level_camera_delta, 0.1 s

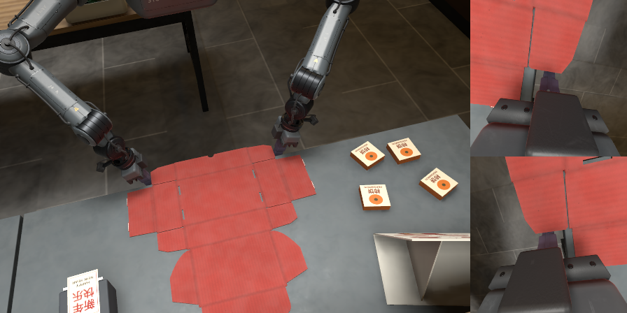R -360 1026 744, 30 95 7, 23 0 -97, 0. L 64 1025 839, -30 95 -6, -22 -1 97, 0. Base. Camera 1861, -6 78 63, 100 8 0

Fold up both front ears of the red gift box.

R506513501504501484501 L494513499496500516501
